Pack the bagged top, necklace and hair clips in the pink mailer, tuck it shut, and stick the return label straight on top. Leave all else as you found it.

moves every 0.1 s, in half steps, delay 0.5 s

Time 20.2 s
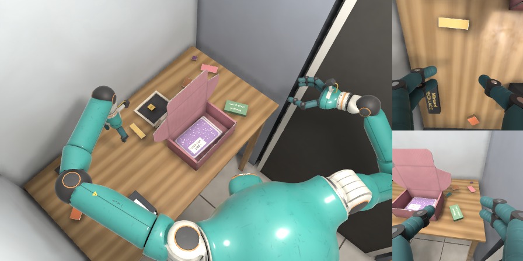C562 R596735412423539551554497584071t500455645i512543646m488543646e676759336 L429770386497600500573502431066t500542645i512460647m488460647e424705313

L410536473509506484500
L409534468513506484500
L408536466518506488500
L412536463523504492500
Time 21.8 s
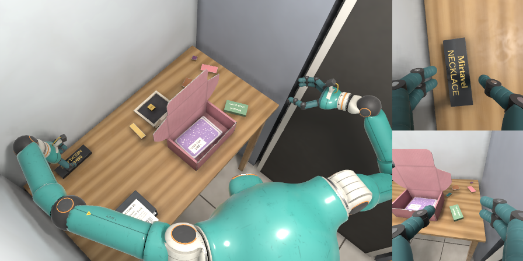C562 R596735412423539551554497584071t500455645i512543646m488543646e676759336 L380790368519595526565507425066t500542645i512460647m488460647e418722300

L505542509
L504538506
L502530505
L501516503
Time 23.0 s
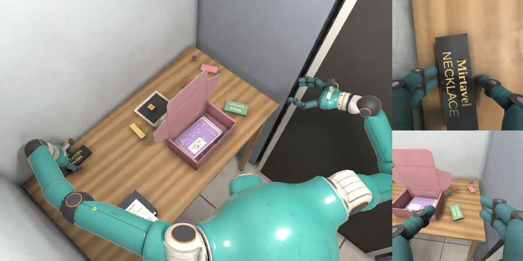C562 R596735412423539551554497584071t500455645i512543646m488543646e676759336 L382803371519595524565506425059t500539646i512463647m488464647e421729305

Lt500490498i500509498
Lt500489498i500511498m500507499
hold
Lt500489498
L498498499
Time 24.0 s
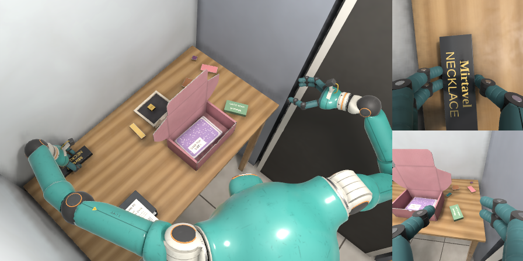C562 R596735412423539551554497584071t500455645i512543646m488543646e676759336 L382803371519595524565507425045t500533645i512469646m488472646e421729305

L555430546e500458506
L561430548e503458510
L561432546e504464512
L562436544
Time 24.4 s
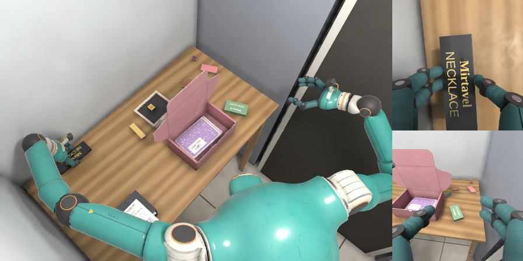C562 R596735412423539551554497584071t500455645i512543646m488543646e676759336 L385791374519595525565507425045t500533645i512469646m488472646e419723302

L563432542500502500500
L565430541
L566432539
L567434537
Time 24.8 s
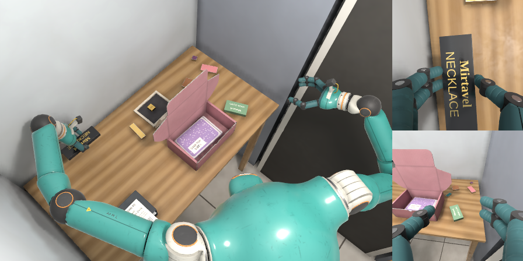C562 R596735412423539551554497584071t500455645i512543646m488543646e676759336 L398776384519595525565507425045t500533645i512469646m488472646e419714303

L568432534
L570432530500498500500e515466521
L573432527e517464522
L575434521500498500500e517468522
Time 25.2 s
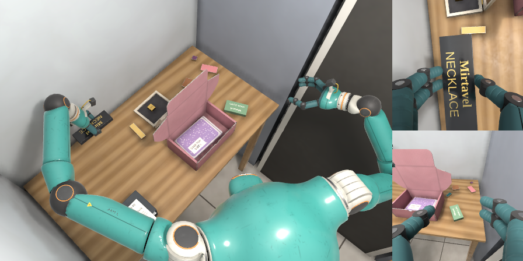C562 R596735412423539551554497584071t500455645i512543646m488543646e676759336 L412762393519595525565507424045t500533645i512469646m488472646e421708308

L575436517500496500500e516470519
L577438511e516470519
L579438506501496498500e516468515
L582438498501496498500
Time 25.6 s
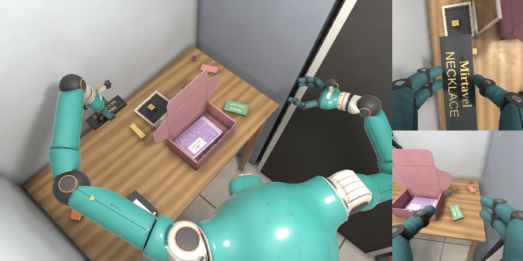C562 R596735412423539551554497584071t500455645i512543646m488543646e676759336 L427747400519595525566507425045t500533645i512469646m488472646e425701313

L583442492500494500500
L584450484500494500500
L586454474500492500500
L587462466500490500500
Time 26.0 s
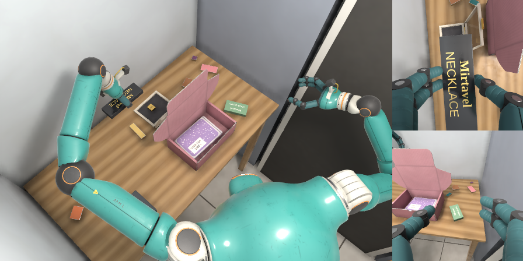C562 R596735412423539551554497584071t500455645i512543646m488543646e676759336 L444733403518595526568507427045t500533645i512469646m488472646e428694316

L587470459500490500500
L588486453499490497500
L586502451499488497500e506480496
L583524453500484500500
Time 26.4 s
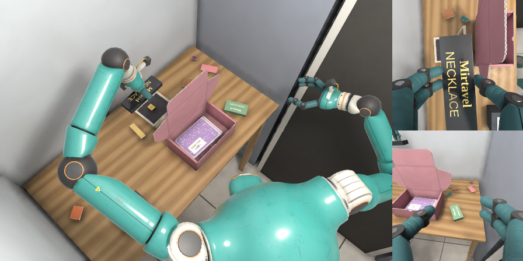C562 R596735412423539551554497584071t500455645i512543646m488543646e676759336 L463721400517595527571507430045t500533645i512469646m488472646e431688318

L579542458500484500500
L569562474499484497500
L558578489499484497500
L551588503499486497500
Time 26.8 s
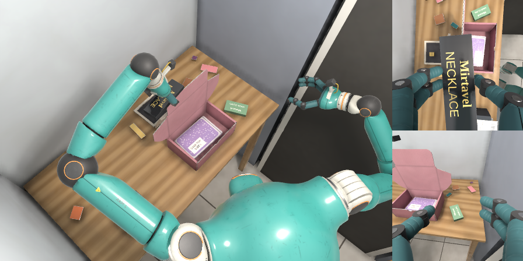C562 R596735412423539551554497584071t500455645i512543646m488543646e676759336 L483718390515595528577507437045t500533645i512469646m488472646e432683317

L542590513501488498500e520526540
L535592520500488500500
L530590527500488500500
L526592532501490498500
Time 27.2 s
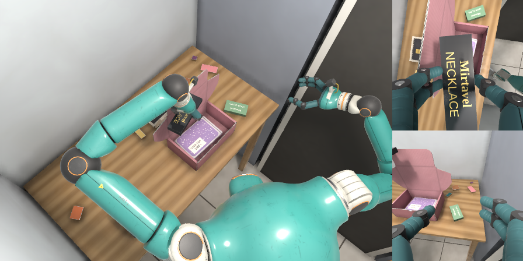C562 R596735412423539551554497584071t500455645i512543646m488543646e676759336 L498731384511595529584507447045t500533645i512469646m488472646e435685321

L522592537501490498500
L519592540500490500500
L517588539500490500500e532546534
L513572533502492501500
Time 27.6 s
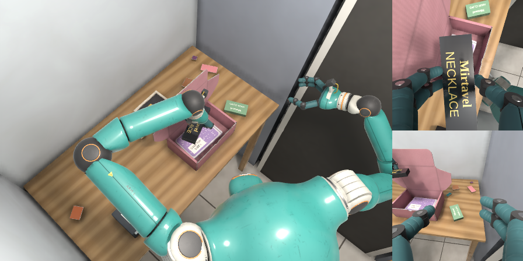C562 R596735412423539551554497584071t500455645i512543646m488543646e676759336 L506751388508595530589507455045t500533645i512469646m488472646e440692331

L509554525
L506532513500498500500
L500508504
hold
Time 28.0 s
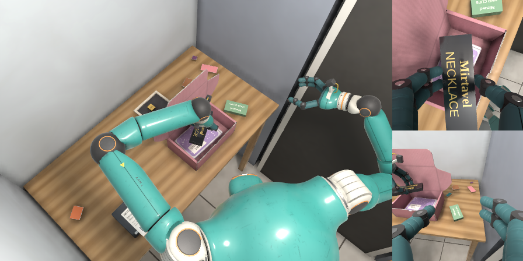C562 R596735412423539551554497584071t500455645i512543646m488543646e676759336 L510771397506595530592506462045t500533645i512469646m488472646e446703339

hold
L497518501
L494538504
L497550503501498498500
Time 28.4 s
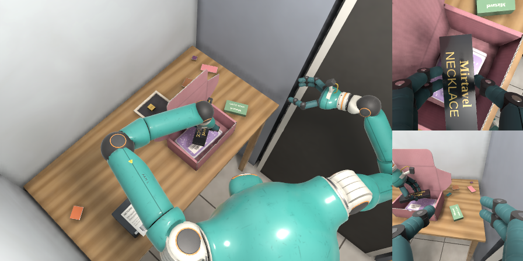C562 R596735412423539551554497584071t500455645i512543646m488543646e676759336 L512779400505595530593507464045t500533645i512469646m488472646e449708342

L499552502503498499500
L500552500e505526504
L500546500e507522505
L500536500e505520504
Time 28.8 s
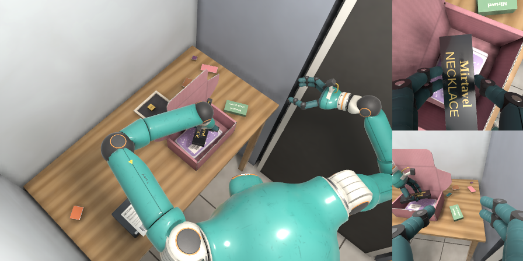C562 R596735412423539551554497584071t500455645i512543646m488543646e676759336 L511783400505595530593507464045t500533645i512469646m488472646e449710342

L500528500t500492499i500508499m500505499
L500516500t500497500i500503500m500502500
Lt500501500i500499500m500499500
Lt500502500i500498500m500498500
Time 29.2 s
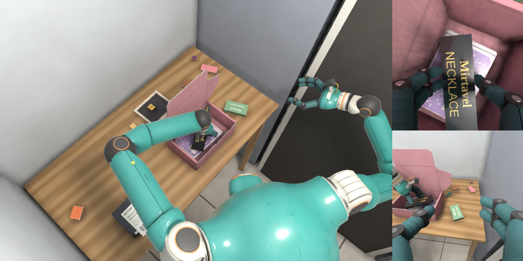C562 R596735412423539551554497584071t500455645i512543646m488543646e676759336 L511794401505595531593507465045t500533645i512469646m488472646e449717343

Lt500503500i500497500m500497500
Lt500504500i500496500m500496500
Lt500505500i500495500m500493500
Lt500503500m500493500
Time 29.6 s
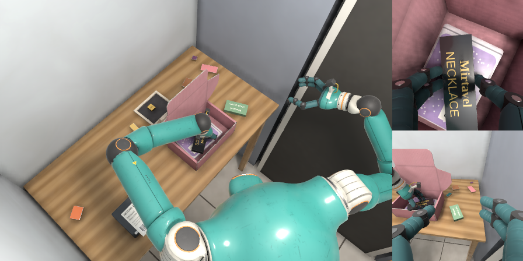C562 R596735412423539551554497584071t500455645i512543646m488543646e676759336 L511798401505595531593507465048t500534646i512468647m488471647e450719343

Lt500501500
hold
hold
hold
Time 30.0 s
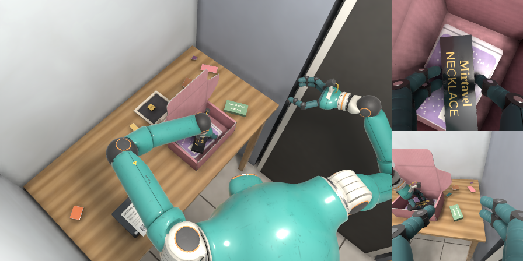C562 R596735412423539551554497584071t500455645i512543646m488543646e676759336 L511798401505595531593507465056t500538645i512464647m488467647e450719343

L500474500
L500448500
L501422498
L501412492t500496500i500504500m500504500e494442493
L509412471t500488500i500512500m500512500
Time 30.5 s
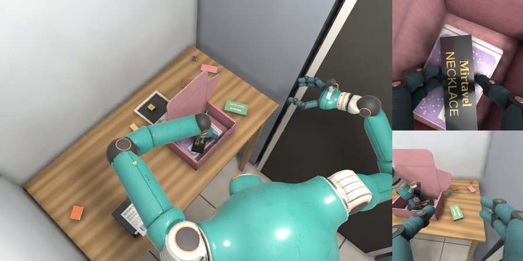C562 R596735412423539551554497584071t500455645i512543646m488543646e676759336 L511798401505595531593507465061t500539645i512462647m488462646e450719343

L519424447t500488500i500512500m500512500
L524432434t500488500i500512500m500512500
L524436434t500497499i500503499m500502499
L520450445t500494499i500505499m500505499
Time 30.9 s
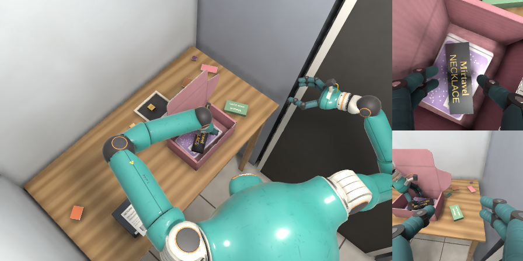C562 R596735412423539551554497584071t500455645i512543646m488543646e676759336 L511782400505595532593507465059t500539646i512463647m488462646e448710342

L516464461t500499500i500501500m500501500
L508482480t500495500i500504500m500503500
L502494494t500499501m500502501
Lt500498500i500502500m500501500
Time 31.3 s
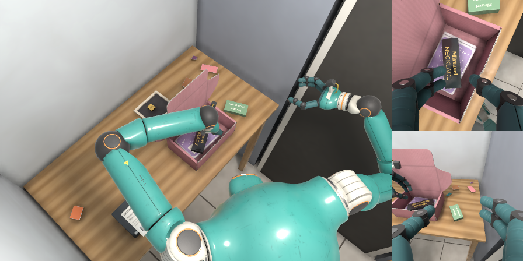C562 R596735412423539551554497584071t500455645i512543646m488543646e676759336 L516766387505595532593507465033t500525645i512475647m488475646e446700339

Lt500494498i500505499m500505499
Lt500501500i500500501m500501500 B499500501
Lt500502501 B495498508
Lt500503501 B487496522
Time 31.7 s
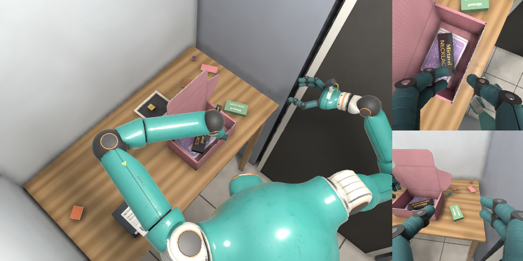C562 R596735412423539551554497584071t500455645i512543646m488543646e676759336 L518762382505595532593507465027t500522645i512479646m488477646e446697338

B477493539
Li500500499 B469490552
B463487561
B460486567
